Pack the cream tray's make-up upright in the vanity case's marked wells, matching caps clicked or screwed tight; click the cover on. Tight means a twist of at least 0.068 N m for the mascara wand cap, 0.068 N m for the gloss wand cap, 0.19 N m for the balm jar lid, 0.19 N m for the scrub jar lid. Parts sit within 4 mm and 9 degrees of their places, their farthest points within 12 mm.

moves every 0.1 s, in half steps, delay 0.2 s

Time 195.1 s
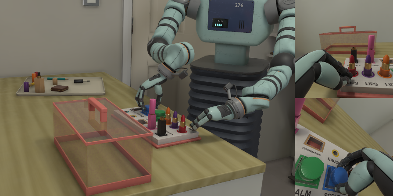C516 R510585530500600500400500494029t506516604i522555605m505560604e519546606 L542587492430566526553525581000t510466603i518462604m503459604e628551557

R497498503500488500500t513521495i497490497m500491497
R497498503500474500500t505507499i499497499m500497499 L503508503
Rt499500500i500501500m500501500
Rt499499500i500501500 L503506503
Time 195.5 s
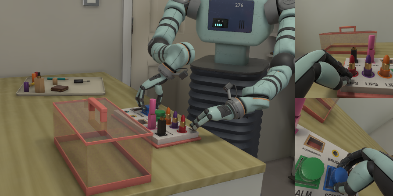C516 R510585530500600500401500487030t508515604i522556605m505560604e517547608 L542587492430566526553525581000t510466603i518462604m503459604e628550557

R500496500t499499500i500502500m500502500
R502494499t500499500i500502500m500503500 L503502503
R501488502t501496500i500508500m500506500 L503486503i501498500
R501480502t504493500i499512500m500510501 L503464503
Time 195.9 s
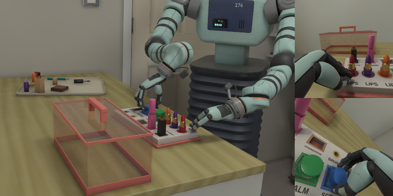C516 R510585531500600500401500484035t506512604i522558605m505561604e516547608 L542587492430566526553525581000t510466603i518462604m503459604e628550557

R501468502t505496500i498510500m500507501e497490493 L501436504
R501458504t504499500m500503500e496488491 L502424506
R502470506 L502448506
Rt502501500
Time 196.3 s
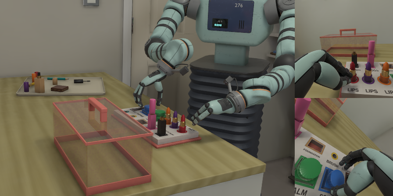C516 R510580530500600500401500484050t510507604i521569605m505570605e516546607 L543578492430567526553524581000t510466603i519462604m503458605e633551555

R501498502
L499498503i500498500
hold
hold
